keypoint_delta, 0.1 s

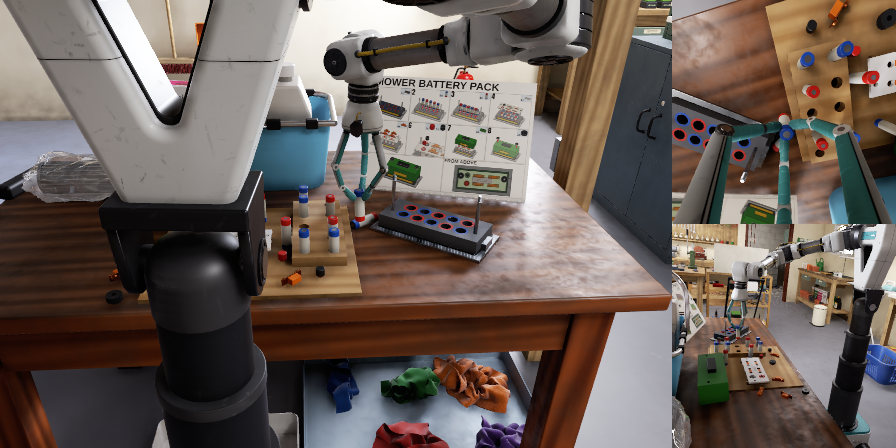R 52 485 1031, 0 100 0, -76 0 65, 14, tips 0 -10 198, 13 8 199, -13 8 199. Base. Camera 596, 0 47 88, 100 0 0

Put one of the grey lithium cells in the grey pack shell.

R581495489495501498506501496t500517494i473486488m527486488 B500500500
